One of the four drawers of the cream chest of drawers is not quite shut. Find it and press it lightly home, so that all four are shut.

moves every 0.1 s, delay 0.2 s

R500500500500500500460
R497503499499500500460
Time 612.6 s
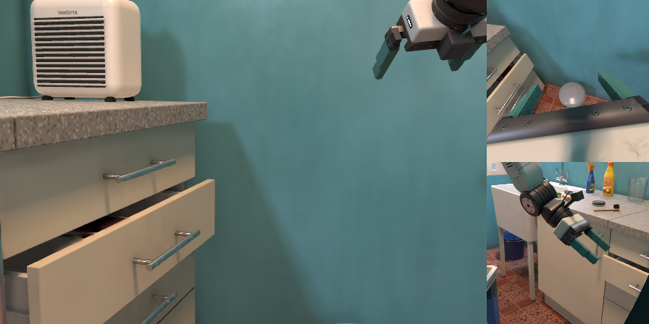C509 R562492438495553585598488514110

R492507497497499499460
R486513494494498498500
R481519491491498498460
R475524489488497498460
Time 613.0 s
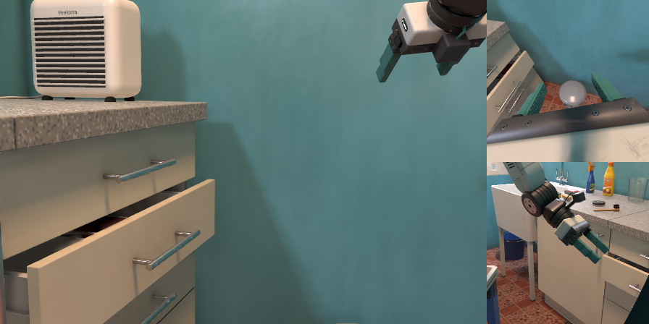C509 R559495436494557582598487515070

R469529486486496498460
R465532485485495499466
R464533484484495500500
R464532484485495501500
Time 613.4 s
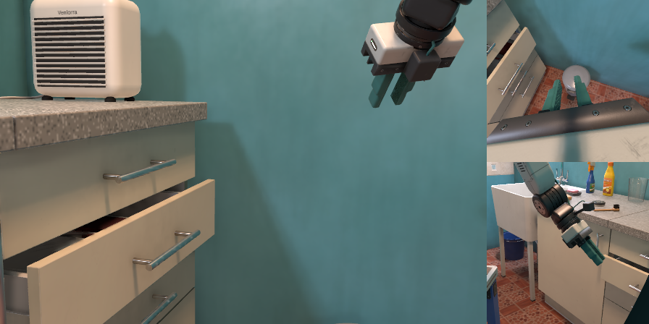C509 R546508431492572569597488523000

R463531484485494502500
R462531485485494504500
R461531485486494506500
R461531485488494506500
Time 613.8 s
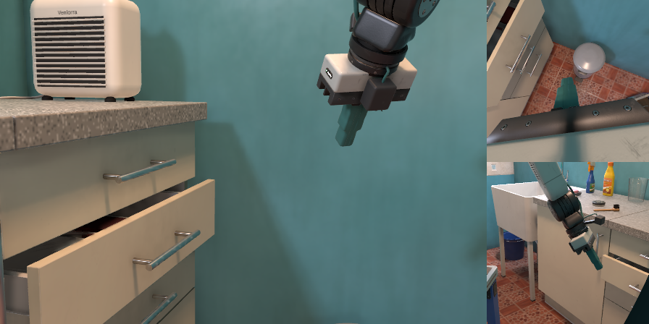C509 R529522424485585550595497532000

R461530486489494507500
R460530486489494509500
R460529486490494509500
R465525488492495508500
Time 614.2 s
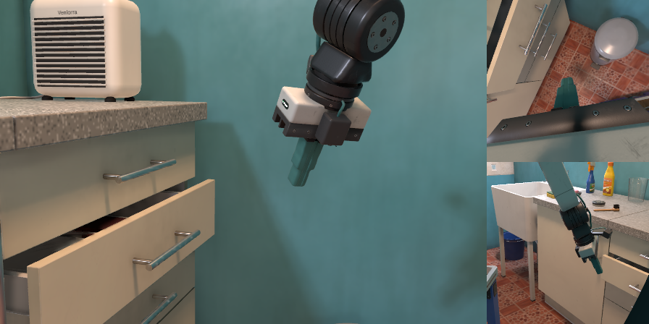C509 R512536417472590533591514540000

R474517492495496507500
R479513495497497507500
R481512495498498506500
R476515494498498507500
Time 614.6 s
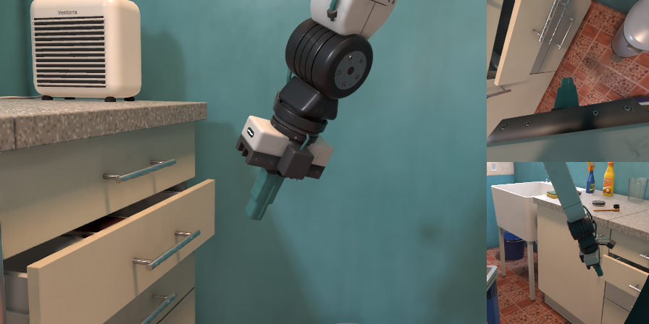C509 R499545413461589522586527544000

R466520492498497510500
R459525491499496512500
R457525491500496512500
R456524492502497513500
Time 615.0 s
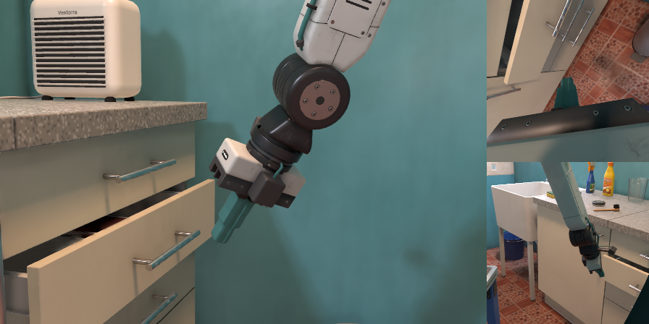C509 R485554410448584518580539546000

R455523493503498513500
R459520496504498512500
R465515497505499511500
R474510499505500508500
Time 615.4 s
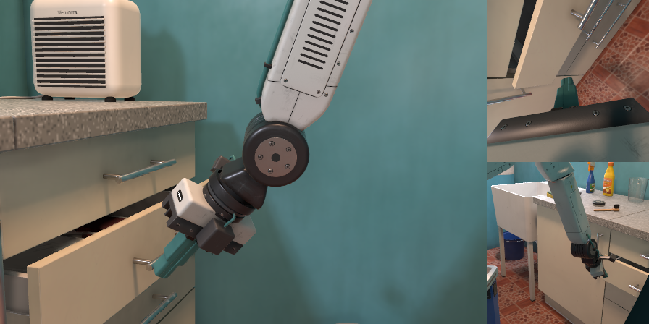C509 R466564407434572519570551551000

R482506500504500506500
R489503500502500504500
hold
hold
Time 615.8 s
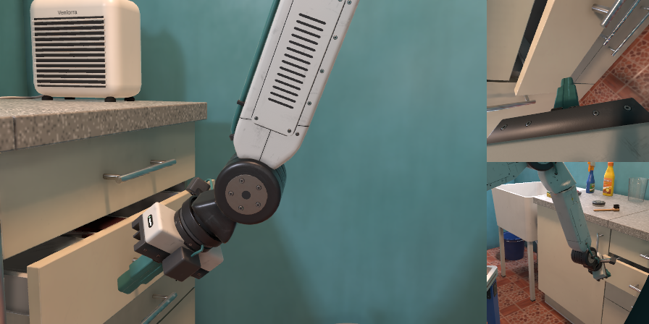C509 R457567407427565523565554554000

hold
R500500500
R496500501
R487500504
R481500506
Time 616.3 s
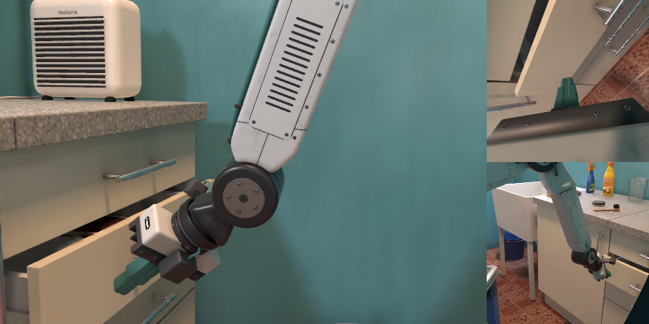C509 R456567407427564523564554554000

R482500505
R484499505
R485499505
R486500504
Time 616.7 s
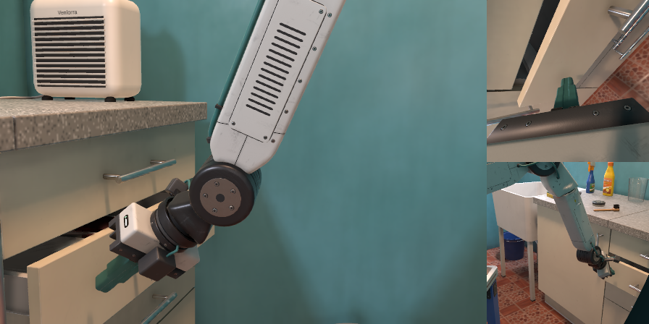C509 R448567409427564523564554554000

R486500504
R485500504
R485500504
R486500504
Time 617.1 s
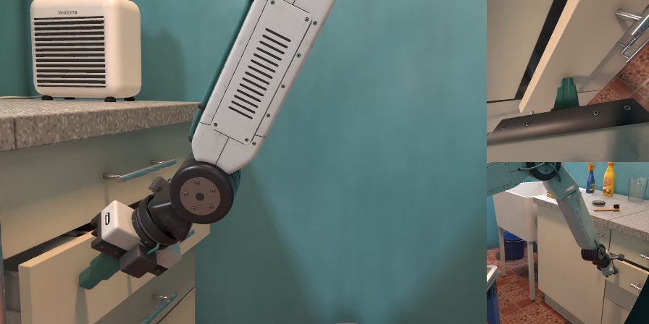C509 R442567411427565523565554554000

R487500504
R489500503
R492500502
R495499502
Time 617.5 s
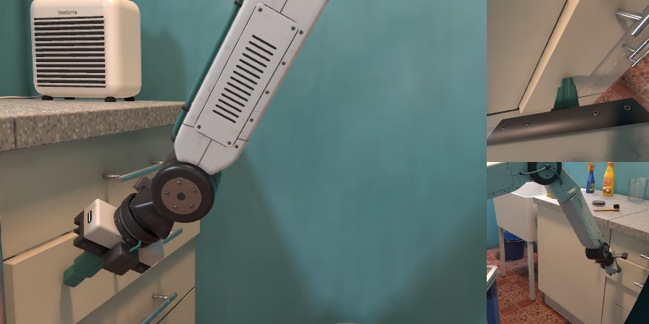C509 R436567413427565523565554554000

R496499502
hold
R499500500
hold
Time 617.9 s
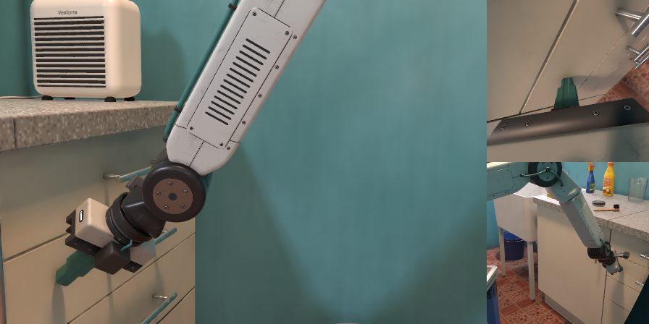C509 R435567414427564523565554554000

hold
R509499497
R519498494500500500540
R529495491500500500540
R536493489500500500540
R539488488500500500540
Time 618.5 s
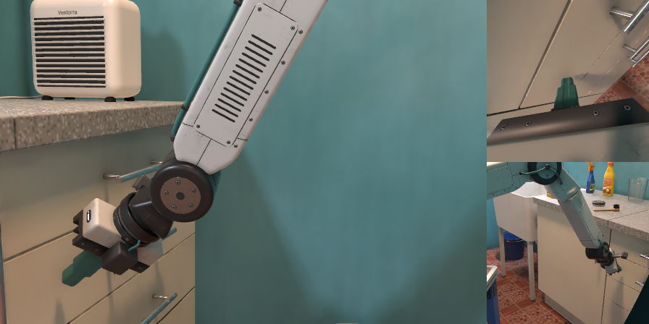C509 R440566412427564523565554554000

R538484488500500500540
R536480488500500500540
R534478489500500500540
R525481492500500500540
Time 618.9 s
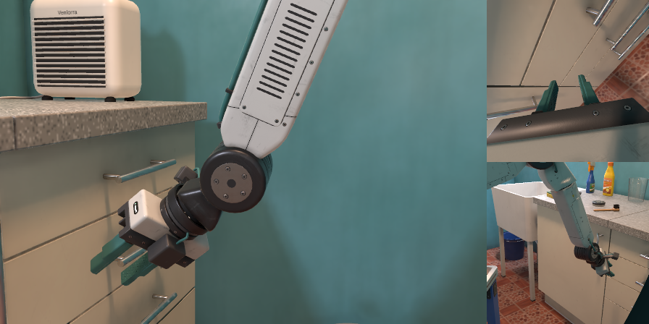C509 R457560407427564523564554554055

R515487495
R507494498
hold
hold
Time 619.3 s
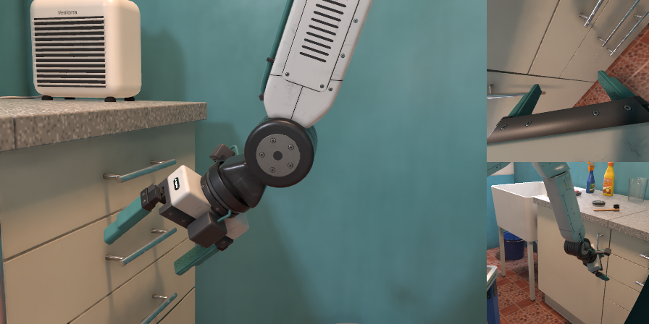C509 R467553404427564523564554554109

hold
hold
hold
hold
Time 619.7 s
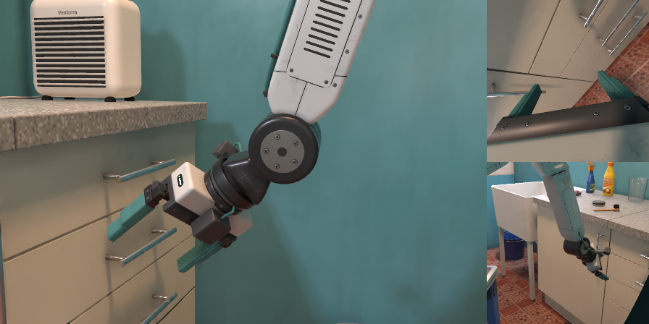C509 R467553404427564523564554554109

hold
hold
hold
hold
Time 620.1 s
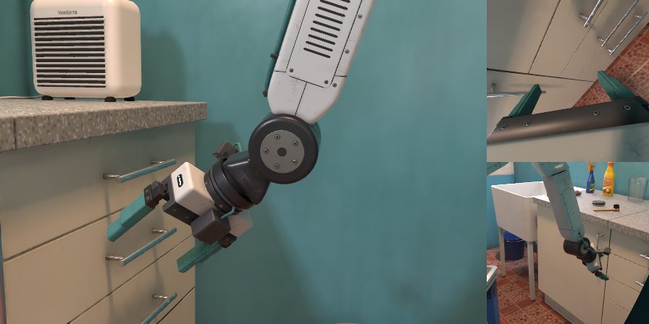C509 R467553404427564523564554554109

done
